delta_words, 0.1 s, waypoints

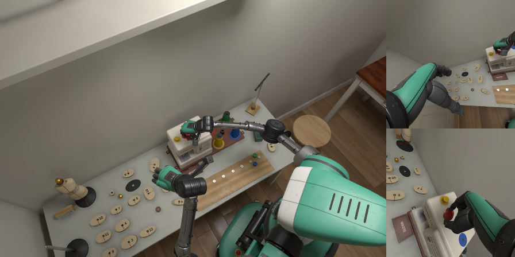R -69 1219 613, 1 100 0, -91 0 42, 11, tips 15 29 124, 16 64 125, 6 45 63, -10 42 56, -22 41 51. L -101 890 270, 0 100 0, 79 0 -61, 96, tips 15 12 123, 21 -106 124, 4 -106 125, -13 -107 122, -28 -104 102. Base. Camera 1507, -3 88 48, 100 4 0

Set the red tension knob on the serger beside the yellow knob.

R left 19 down 8 away 31 tipaway 0 close 11t501512496i502488497m500500501r500500500l501500500 L away 1 tipaway 0 B500499500
